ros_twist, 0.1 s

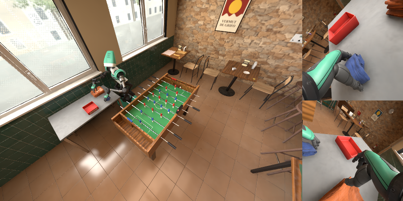R 529 -34 154, 17 13 -98, 75 63 21, 41, tips 15 8 125, 15 85 126, 6 44 75, -10 40 66, -21 39 59. L 433 171 16, 0 -1 -100, -100 -6 0, 96, tips 15 12 123, 21 -104 125, 4 -106 125, -12 -107 122, -28 -103 103. Base. Camera 635 1816 1436, -41 -53 -74, -74 67 -6

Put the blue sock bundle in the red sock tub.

right_twist: {linear: {x: 0.000, y: 0.000, z: 0.000}, angular: {x: 0.00, y: 0.00, z: 0.00}}
right_gripper: {position: 0.041}
right_thumb: {thumb_x: 0.000, thumb_y: 0.000, thumb_z: 0.000}
right_index: {index_x: 0.000, index_y: 0.000, index_z: 0.000}
right_middle: {middle_x: 0.000, middle_y: 0.000, middle_z: 0.000}
right_ring: {ring_x: 0.000, ring_y: 0.000, ring_z: 0.000}
right_little: {little_x: 0.000, little_y: 0.000, little_z: 0.000}
left_twist: {linear: {x: 0.000, y: 0.000, z: 0.000}, angular: {x: 0.00, y: 0.00, z: 0.00}}
left_gripper: {position: 0.087}
left_thumb: {thumb_x: 0.000, thumb_y: -0.075, thumb_z: 0.009}
left_index: {index_x: 0.000, index_y: 0.064, index_z: 0.004}
left_middle: {middle_x: 0.000, middle_y: 0.056, middle_z: 0.000}
left_ring: {ring_x: 0.000, ring_y: 0.056, ring_z: 0.000}
left_little: {little_x: 0.001, little_y: 0.055, little_z: 0.028}
cmd_vel: {linear: {x: 0.000, y: 0.000}, angular: {z: 0.00}}
